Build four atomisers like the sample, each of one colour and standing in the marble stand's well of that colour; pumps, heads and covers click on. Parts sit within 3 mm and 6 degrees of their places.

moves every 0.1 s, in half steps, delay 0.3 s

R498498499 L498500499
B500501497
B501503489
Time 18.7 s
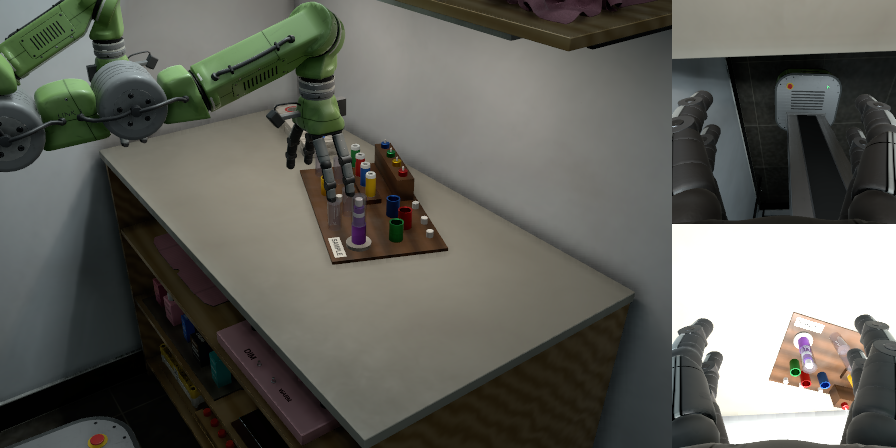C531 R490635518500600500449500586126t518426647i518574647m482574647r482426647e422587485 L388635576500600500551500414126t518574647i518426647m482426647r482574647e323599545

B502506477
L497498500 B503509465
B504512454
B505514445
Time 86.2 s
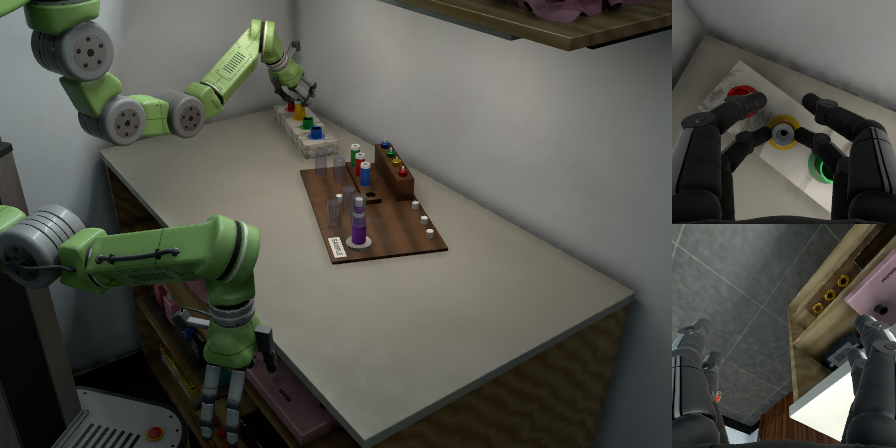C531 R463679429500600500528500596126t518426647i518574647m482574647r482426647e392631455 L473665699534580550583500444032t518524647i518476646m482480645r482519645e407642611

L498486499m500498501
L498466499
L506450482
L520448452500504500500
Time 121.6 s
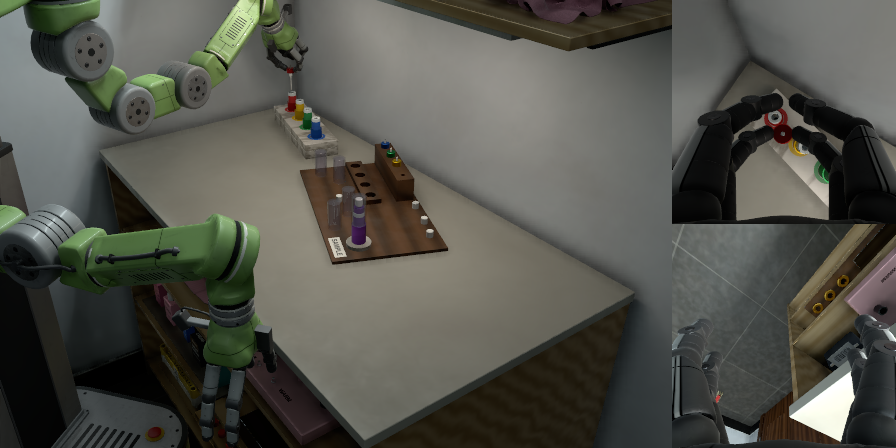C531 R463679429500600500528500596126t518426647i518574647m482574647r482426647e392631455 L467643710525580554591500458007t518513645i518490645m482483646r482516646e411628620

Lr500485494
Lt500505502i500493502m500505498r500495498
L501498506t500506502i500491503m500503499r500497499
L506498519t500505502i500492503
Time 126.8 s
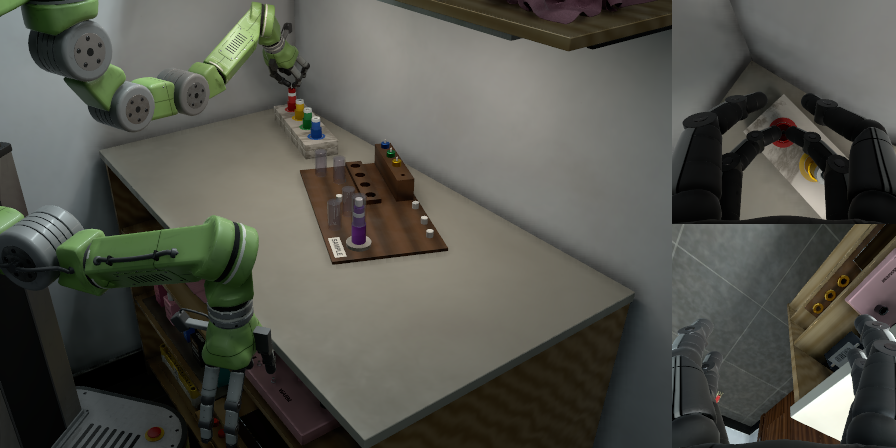C531 R463679428500600500528500596126t518426647i518574647m482574647r482426647e392631455 L467657716526579556591500458030t518523646i518477647m482490646r482510646e410633621

hold
L498512499m500501500r500501500
L498490499m500500499r500500499
L500486503t500501500i500499500m500499500r500501500
Lt500502500i500498500m500497500r500502500
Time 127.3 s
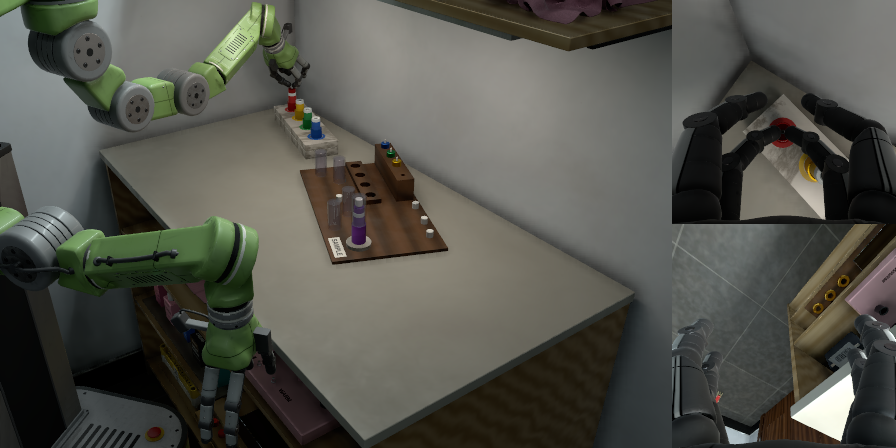C531 R463679428500600500528500596126t518426647i518574647m482574647r482426647e392631455 L467657716526579556591500458030t518523646i518477647m482490647r482509647e410633621

Lt500504500i500496500m500490500r500510500
Lt500502500i500498500m500487500r500514500
Lt500499500i500501500
Lt500497500i500503500
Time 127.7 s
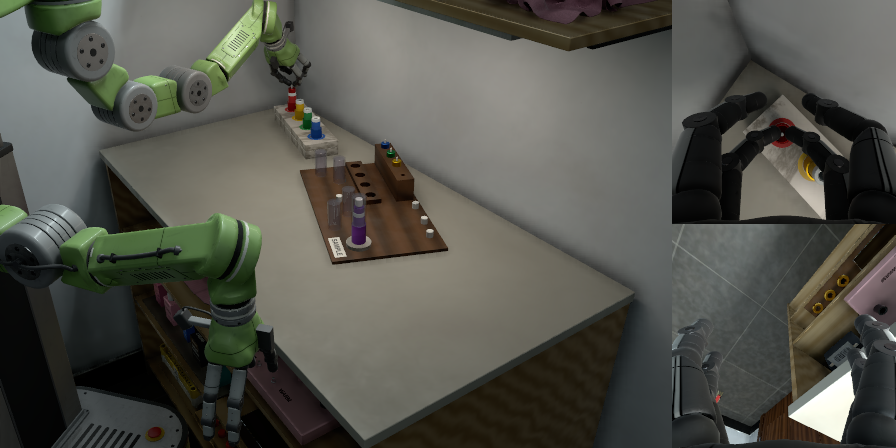C531 R464679429500600500528500596126t518426647i518574647m482574647r482426647e392631455 L468656716525580554591500458032t518524647i518476647m482489646r482510646e410631622

L501490496
L505472486
L520464462
L539470432500502500500
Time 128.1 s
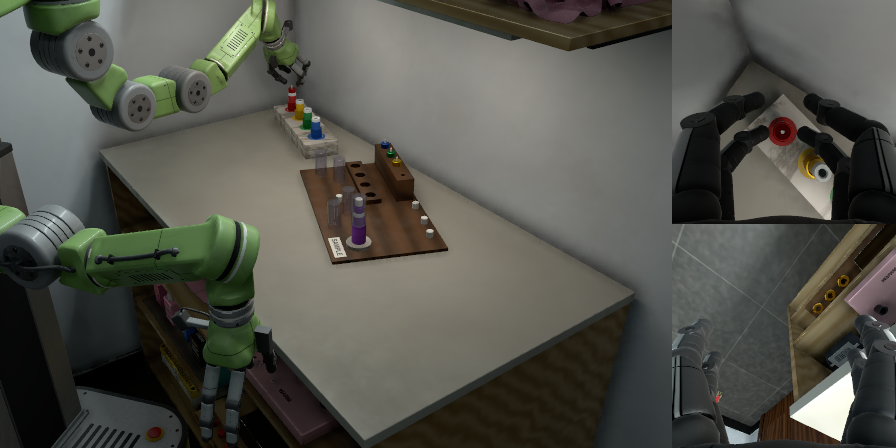C531 R463679429500600500528500596126t518426647i518574647m482574647r482426647e392631455 L467655716525580555591500458033t518525647i518475647m482477647r482522646e410631622

L554482408500504500500
L559490402500504500500
L562498401500504500500
L561500403500504500500
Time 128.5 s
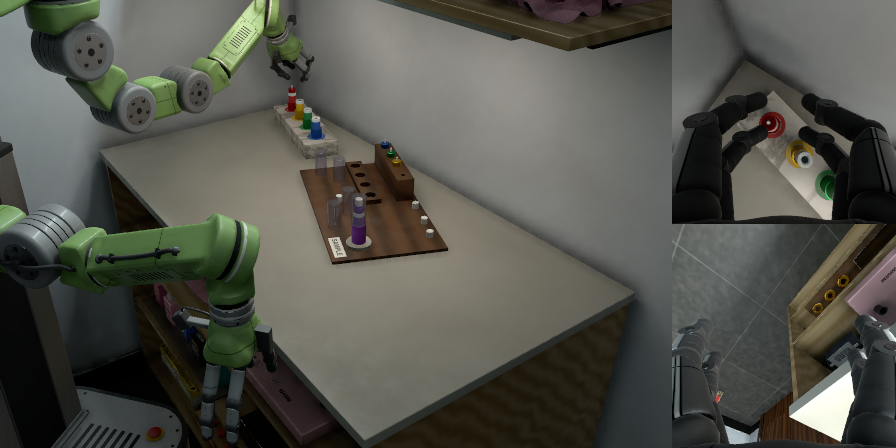C531 R463679429500600500528500596126t518426647i518574647m482574647r482426647e392631455 L472650709525580554591500457031t518523646i518477647m482476647r482523646e412631618

L559500402498504499500
L559500402498504499500
L559502402500504500500
L561504403500504500500
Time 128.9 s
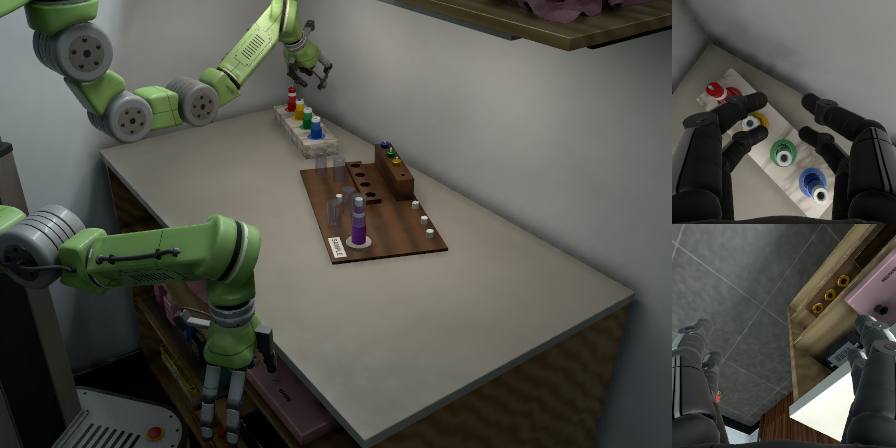C531 R463679429500600500528500596126t518426647i518574647m482574647r482426647e392631455 L486649686527579554589500455031t518523647i518477647m482476647r482523646e418635606

L561506403500504500500
L558506404500504500500
L558508404498506499500
L558508404
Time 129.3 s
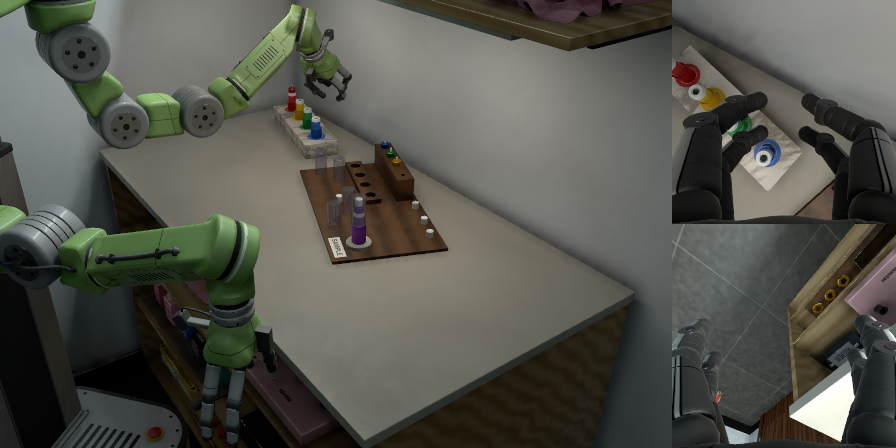C531 R463679429500600500528500596126t518426647i518574647m482574647r482426647e392631455 L497650669529580553588500452031t518523647i518477647m482476647r482523646e421636598

L559508402500504500500
L559508402500504500500
L558512404500506500500
L559514405
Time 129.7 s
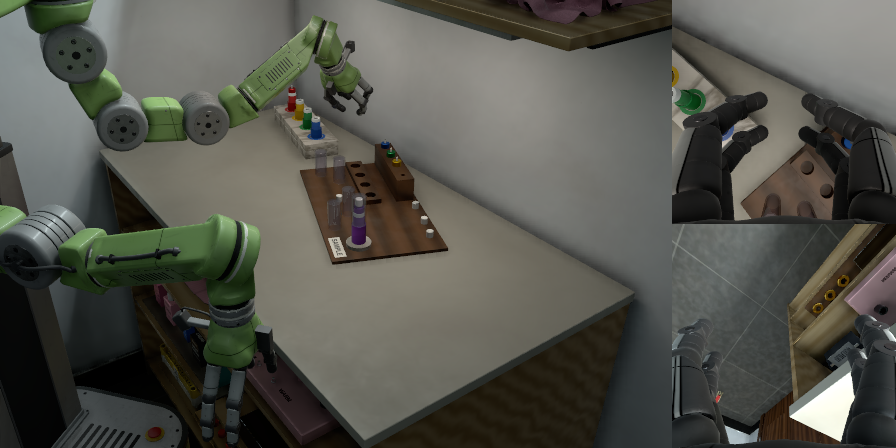C531 R463679429500600500528500596126t518426647i518574647m482574647r482426647e392631455 L511652647531580552586500450031t518523647i518477647m482476647r482523646e428636587

L558518404498504499500
L558520404498504499500
L548522416500506500500
L536524437
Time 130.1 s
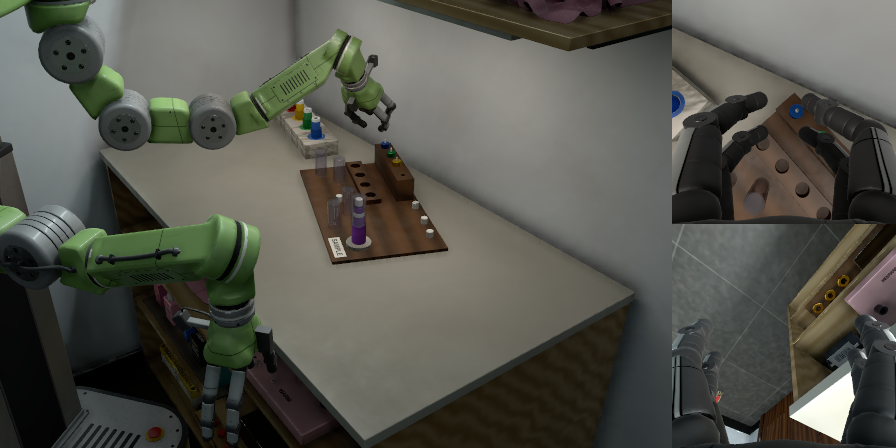C531 R463679429500600500528500596126t518426647i518574647m482574647r482426647e392631455 L522655629532580552585500447031t518523647i518477647m482476647r482523646e433634581

L520520462
L507510483
hold
hold
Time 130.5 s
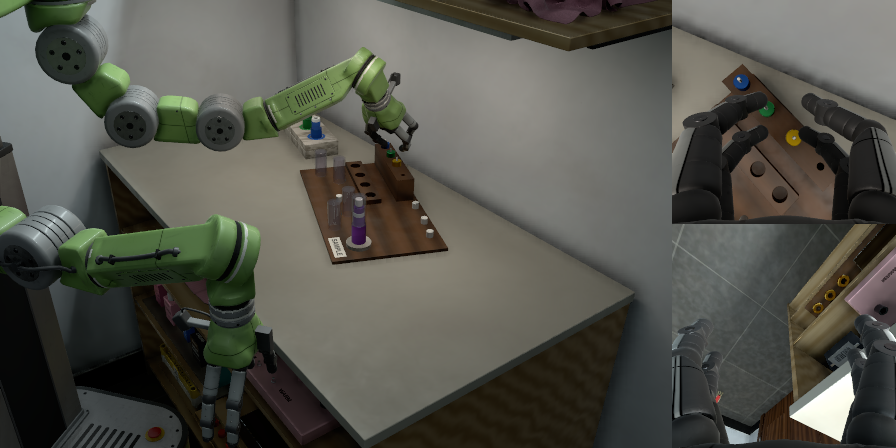C531 R464679428500600500528500596126t518426647i518574647m482574647r482426647e392631455 L533660613533580551584501445031t518523647i518477647m482476647r482523646e438632574

hold
hold
L497508500
L497516500
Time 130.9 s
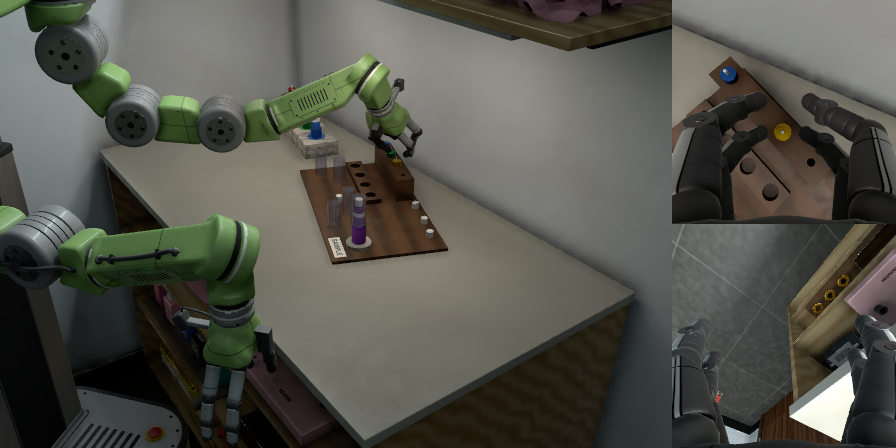C531 R463679429500600500528500596126t518426647i518574647m482574647r482426647e392631455 L534661610533580550584500445031t518523647i518477647m482476647r482523646e439632573

L497520500
L497516500
L497516500
L497514500
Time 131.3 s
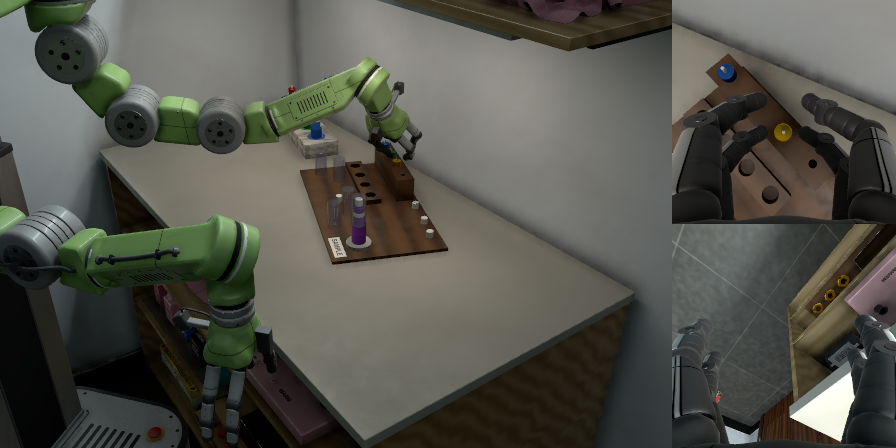C531 R463679429500600500528500596126t518426647i518574647m482574647r482426647e392631455 L534663611533580550583500445031t518523647i518477647m482476647r482523646e439633573

hold
L498502499
hold
hold
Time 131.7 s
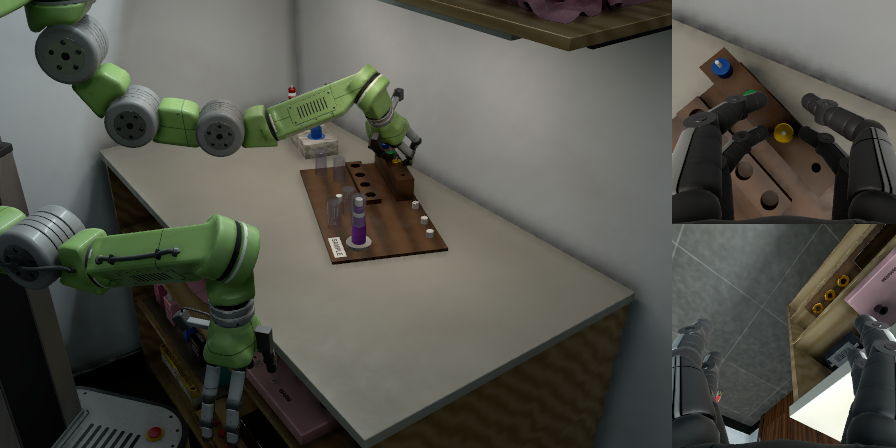C531 R463679429500600500528500596126t518426647i518574647m482574647r482426647e392631455 L534667611533580550584500445031t518523647i518477647m482476647r482523646e438634573

hold
L497496500
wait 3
Lt500495500i500505500m500505500r500496500
hold
Lt500495500i500505500m500505500r500496500
Lt500495500i500506500m500505500r500496500
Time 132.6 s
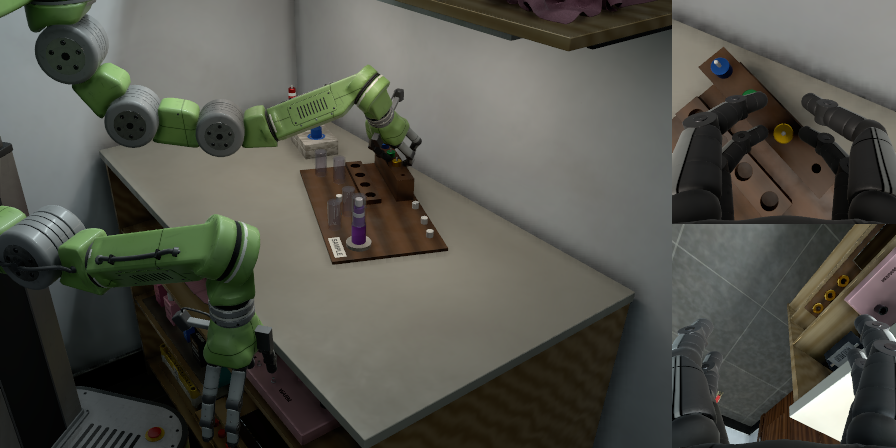C531 R463679429500600500528500596126t518426647i518574647m482574647r482426647e392631455 L534667611533580550583500445031t518523647i518477647m482476647r482523646e438634573

Lm500505500r500496500
Lr500496500
Lt500498499i500504498m500504498r500496499
Lt500495497i500509496m500509496r500491496
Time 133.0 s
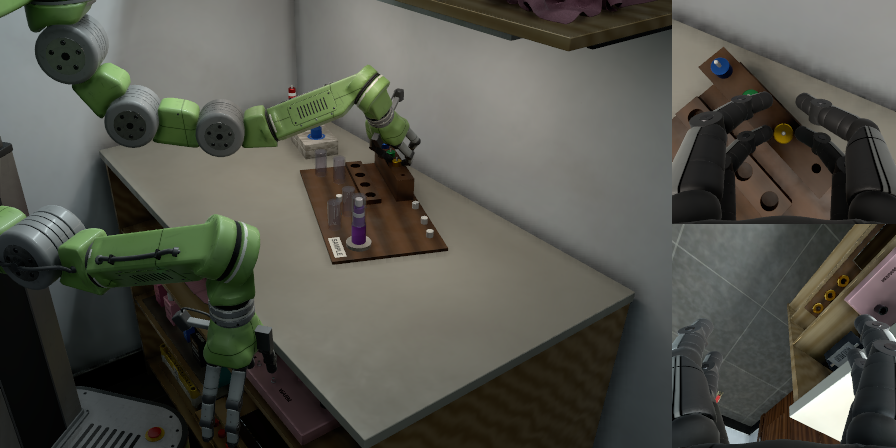C531 R463679429500600500528500596126t518426647i518574647m482574647r482426647e392631455 L534667611533580550583500445017t518516647i518483647m482483647r482519646e438634573

L496486499t500491496i500514494m500515494r500485494
L496466499t500492497i500512495m500515494r500484494
L497436500i500507497m500515494r500485494
L497408500t500499500i500501500m500511496r500489496
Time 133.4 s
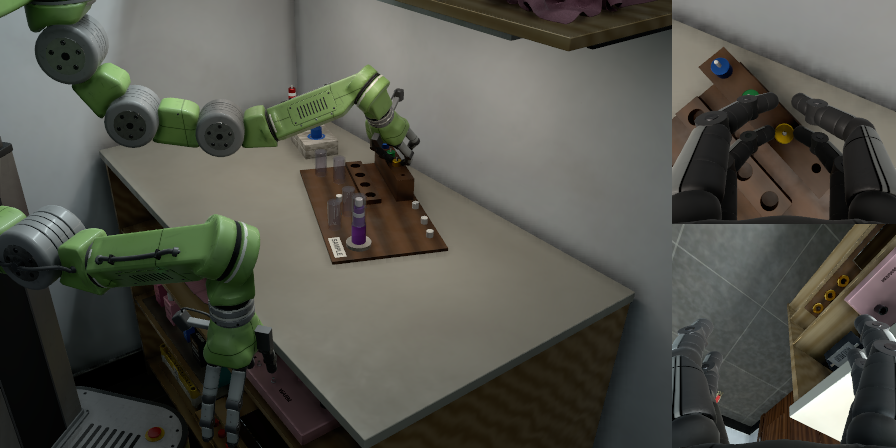C531 R463679429500600500528500596126t518426647i518574647m482574647r482426647e392631455 L534667611533580550583500445005t518512645i518491644m482484646r482517646e438634573

L483408520t500506503i500490504m500501501r500498501
L459430549t500506503r500497501
L440458575
L435472586m500503500r500495500
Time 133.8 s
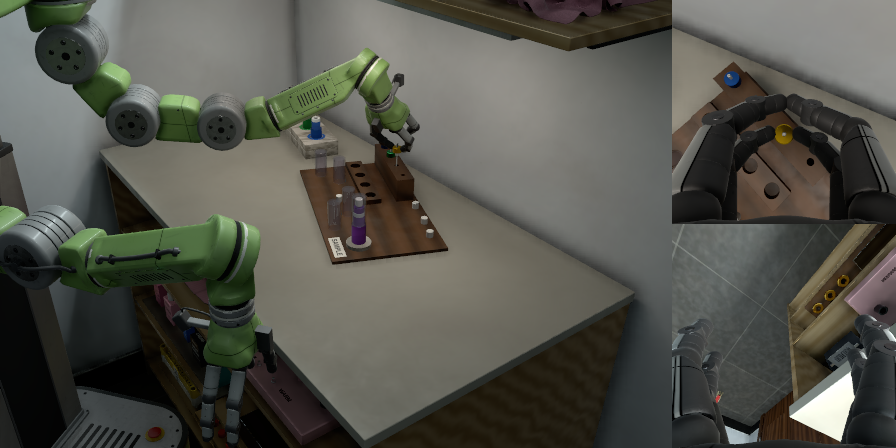C531 R463679429500600500528500596126t518426647i518574647m482574647r482426647e392631455 L534656611533580550583500445000t518508644i518495643m482485646r482516646e440630573

L434480588m500504499r500495499
L434482588500500500500m500505498
L432484587m500506498r500495498
L432486587m500506498
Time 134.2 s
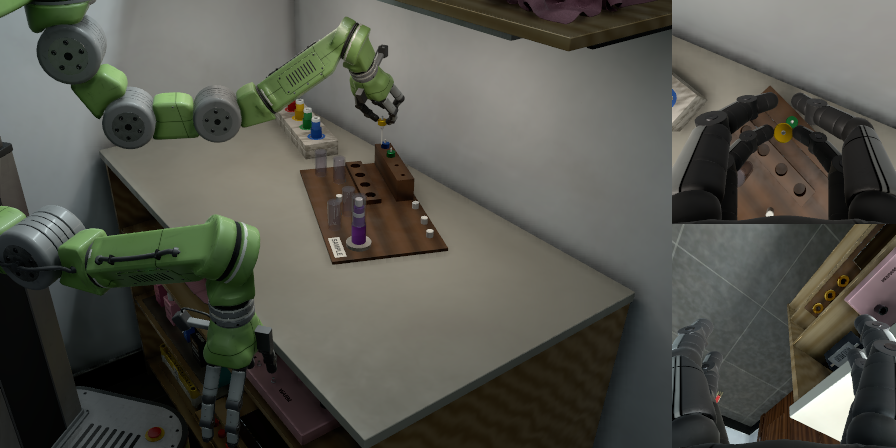C531 R463679429500600500528500596126t518426647i518574647m482574647r482426647e392631455 L524645624534580550583500445012t518514647i518486646m482482648r482517648e435629579

L431488588m500506498r500494497
L433490589m500507498
L433492589
L432492587m500508497r500493497
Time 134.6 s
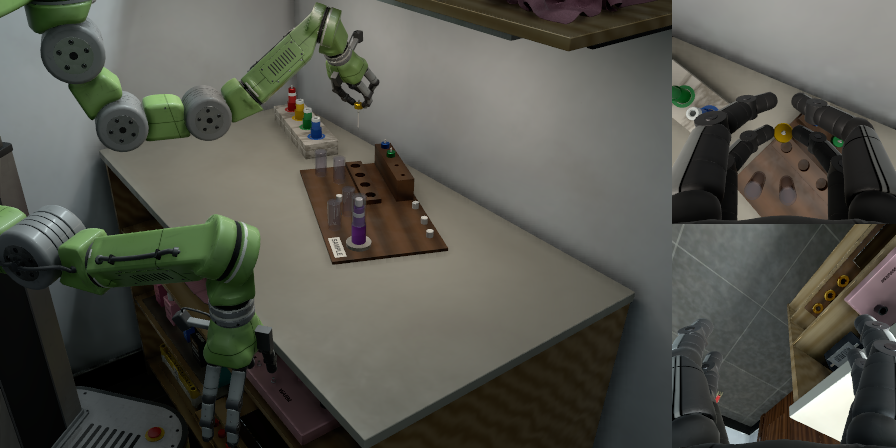C531 R463679429500600500528500596126t518426647i518574647m482574647r482426647e392631455 L511642642534580550583499444012t518514647i518486646m482483647r482516648e427632588

L432492587
L432494587m500508497
L431496588500500500500m500509497
L431498588r500492497
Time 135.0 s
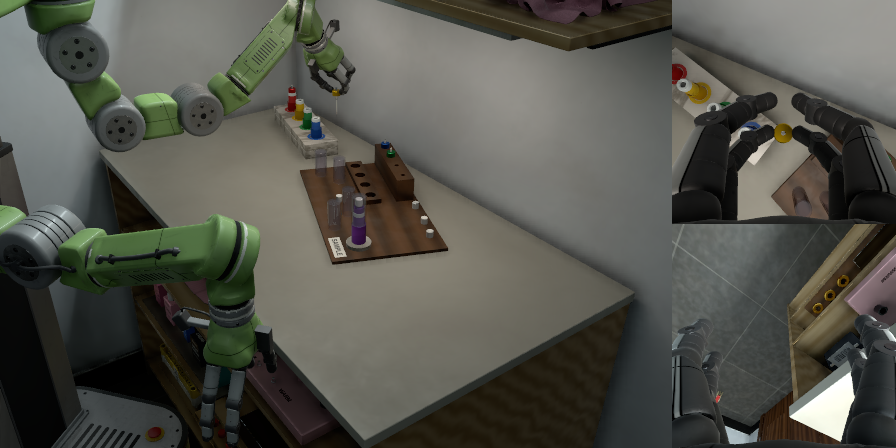C531 R463679429500600500528500596126t518426647i518574647m482574647r482426647e392631455 L496641663534580550583500445012t518514647i518486646m482483647r482516647e419633598

L432502587r500491497
L432506587m500509497
L440512575m500510497r500490497
L454516556
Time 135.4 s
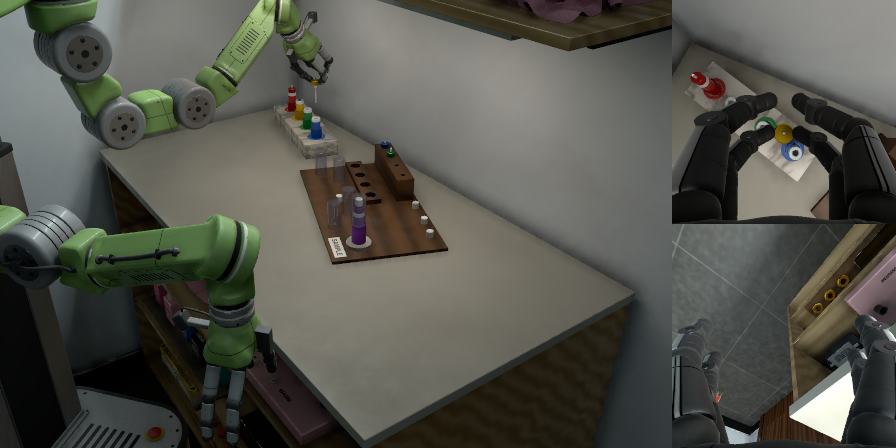C531 R463679429500600500528500596126t518426647i518574647m482574647r482426647e392631455 L482640681534580550583499444012t518514647i518486646m482484647r482517647e413633607

L472518532
Lm500511496r500489497
hold
hold
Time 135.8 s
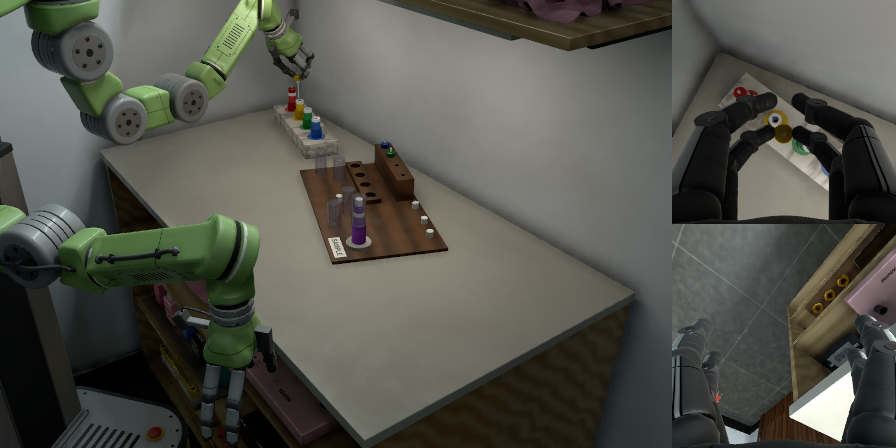C531 R463679429500600500528500596126t518426647i518574647m482574647r482426647e392631455 L472643694534580549583499444012t518514647i518486646m482484647r482516647e409633612

Lr500488496
Lm500512496
L499498502
L506498512
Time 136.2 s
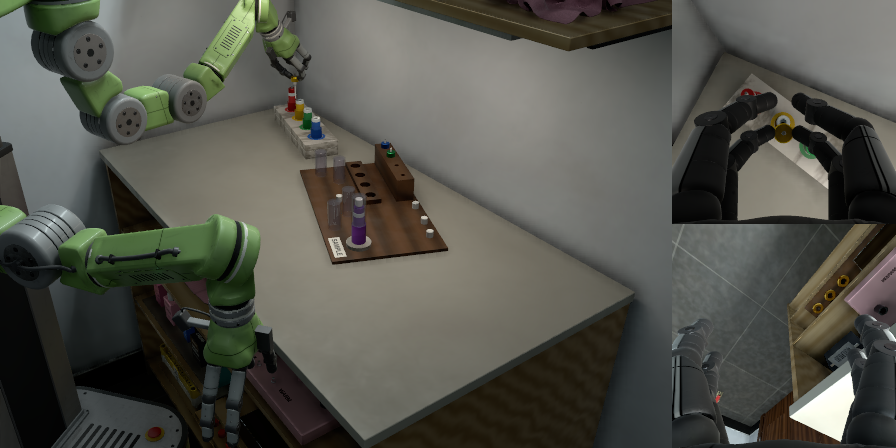C531 R463679429500600500528500596126t518426647i518574647m482574647r482426647e392631455 L471644696534580550583500444012t518514647i518486646m482484647r482516647e409633613

L513500519m500512495r500487495
L511502515m500513495
L507506507
L502510501r500486495
L498516499m500513495
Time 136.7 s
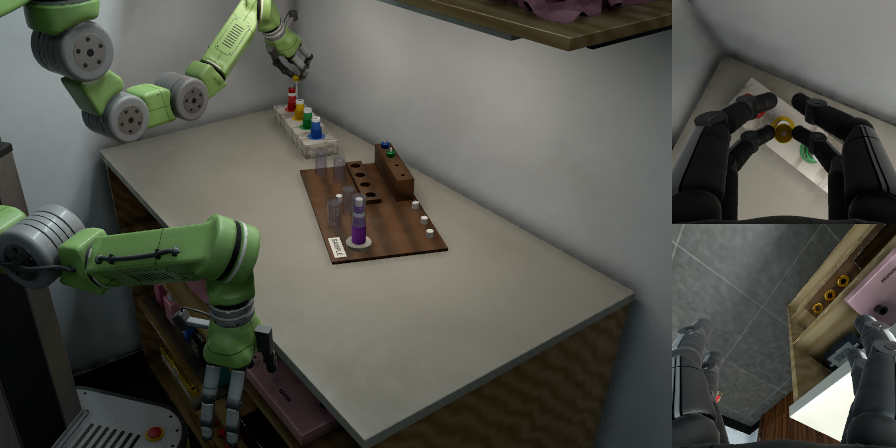C531 R463679429500600500528500596126t518426647i518574647m482574647r482426647e392631455 L473645699533580550583500444012t518514647i518486646m482484647r482516647e410632615

L496528499
L496540499m500514495r500486494
L496546499r500485494
L497546498
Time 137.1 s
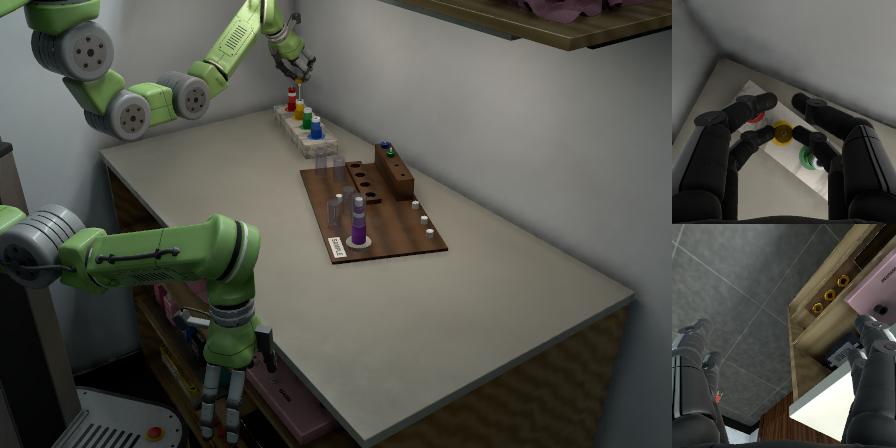C531 R463679429500600500528500596126t518426647i518574647m482574647r482426647e392631455 L474647700533580550583500445012t518514647i518486646m482484647r482516647e410633615

L497532498m500515494r500485494
L497522498
hold
Lr500484494
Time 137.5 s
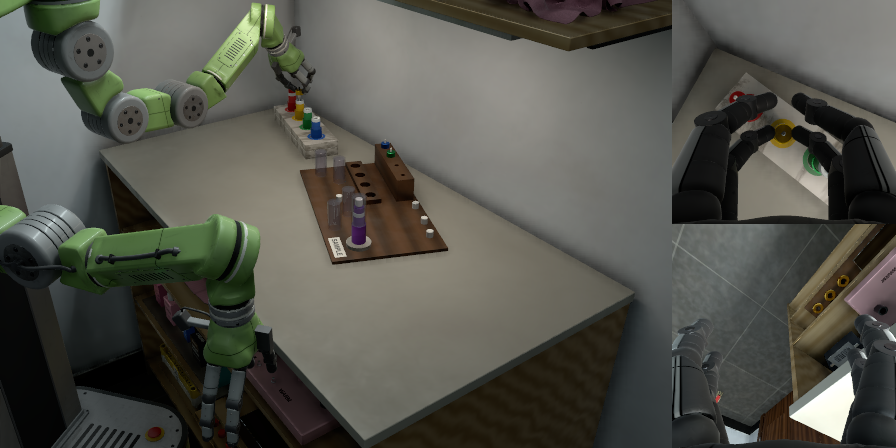C531 R463679429500600500528500596126t518426647i518574647m482574647r482426647e392631455 L474656700533580550583500445012t518514647i518486646m482484647r482516647e409637613

hold
Lm500516494r500484493
Lt500503500i500497500m500513494r500487494
Lt500509500i500491501m500507495r500493495
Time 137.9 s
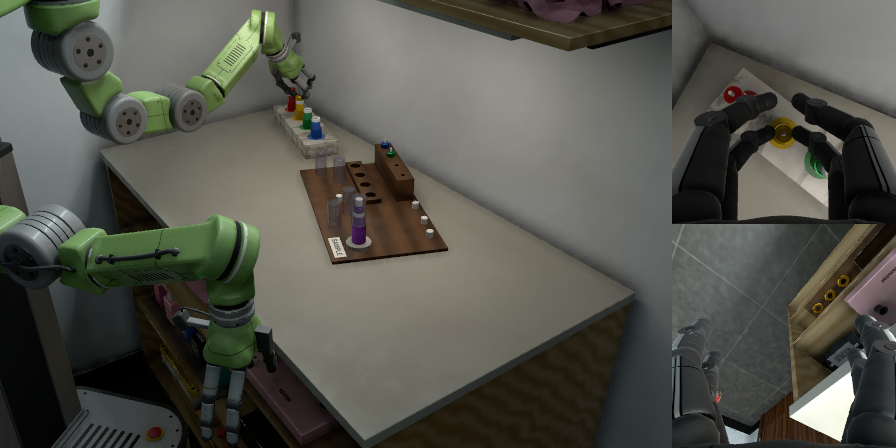C531 R463679429500600500528500596126t518426647i518574647m482574647r482426647e392631455 L474659700534580550583500444012t518514647i518486646m482484647r482516647e408639612

Li500491500m500505495r500495495
L498498499t500506500m500503496r500496496
Lm500502497r500497497
Li500499500m500501498r500498498
Lm500501500r500500499
Lm500499501r500501500
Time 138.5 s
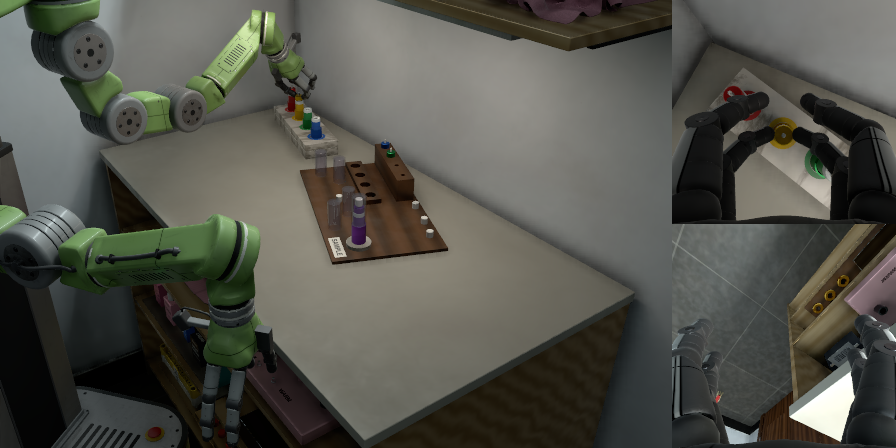C531 R463679429500600500528500596126t518426647i518574647m482574647r482426647e392631455 L474659700534580550583500444029t518523647i518478646m482483644r482517644e408639612

Lm500499501r500502501
Lm500498501r500503502
Lm500496502r500504503
Lm500496502r500504502
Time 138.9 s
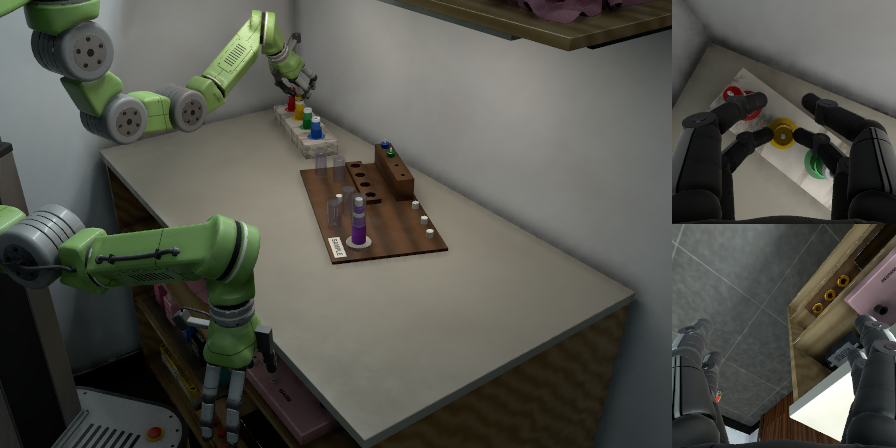C531 R463679429500600500528500596126t518426647i518574647m482574647r482426647e392631455 L474659700534580550583500444031t518523647i518477646m482482644r482517643e408639612

Lm500496501r500503501
L497496498m500498501
L497482498
L497470498
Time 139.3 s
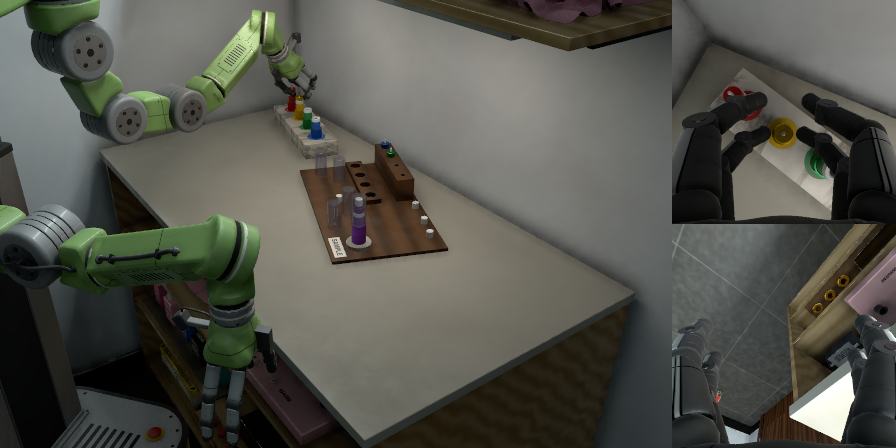C531 R463679429500600500528500596126t518426647i518574647m482574647r482426647e392631455 L474659700534580550583500444031t518523647i518477646m482478646r482522646e408639612

L497474498
hold
hold
L498498499
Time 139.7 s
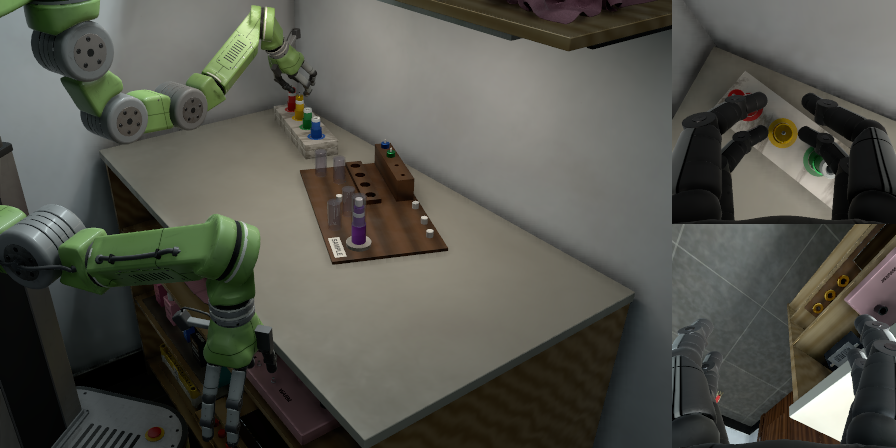C531 R463679429500600500528500596126t518426647i518574647m482574647r482426647e392631455 L473656699534580550583500444031t518523647i518477646m482476647r482523646e409638613

Lm500509500r500490500
Lm500514500r500487501
Lr500488500
hold
hold
